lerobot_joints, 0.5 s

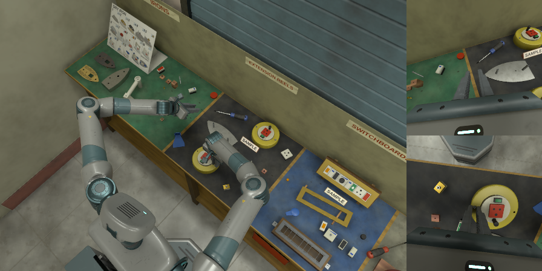R joints 86 -7 -109 72 -88 71 -102, 583 158 55, -1 1 -100, -3 100 1, 12. L joints 82 68 -103 103 -134 35 53, 718 442 132, 70 -9 -71, -12 -99 0, 24. Torso joints 772. Camera 105 -362 1657, 30 38 -88, 71 -70 -6
{"right_j1.pos": 85.6, "right_j2.pos": -7.4, "right_j3.pos": -108.9, "right_j4.pos": 71.6, "right_j5.pos": -88.2, "right_j6.pos": 70.7, "right_j7.pos": -102.3, "right_grip.pos": 10, "left_j1.pos": 81.7, "left_j2.pos": 67.9, "left_j3.pos": -102.6, "left_j4.pos": 102.6, "left_j5.pos": -134.4, "left_j6.pos": 35.5, "left_j7.pos": 52.8, "left_grip.pos": 19, "t1.pos": 771.7}

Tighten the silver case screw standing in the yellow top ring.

{"right_j1.pos": 85.7, "right_j2.pos": -7.2, "right_j3.pos": -109.0, "right_j4.pos": 71.8, "right_j5.pos": -88.1, "right_j6.pos": 70.6, "right_j7.pos": -91.4, "right_grip.pos": 0, "left_j1.pos": 81.7, "left_j2.pos": 67.9, "left_j3.pos": -102.6, "left_j4.pos": 102.6, "left_j5.pos": -134.4, "left_j6.pos": 35.4, "left_j7.pos": 52.7, "left_grip.pos": 19, "t1.pos": 771.7}
